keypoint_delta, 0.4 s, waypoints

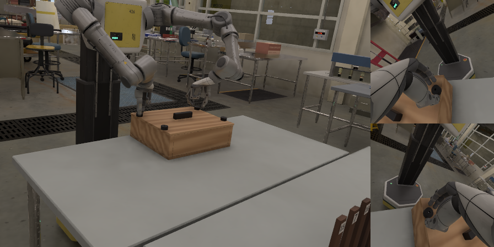R -152 395 1389, -1 100 3, -2 -3 100, 34, tips 14 25 134, 26 76 135, 7 76 135, -11 43 72. L 101 393 1596, -3 100 1, 95 3 -30, 35, tips 14 -25 134, 26 -76 135, 7 -77 135, -11 -44 71. Base. Camera 529, 3 30 95, 99 -10 0

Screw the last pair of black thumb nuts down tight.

R486460492501500506500500497t500500500i500500500m501501500r500500500 L510460515502499505499500494t500501500i500500500m500500500r500500500 B500500500
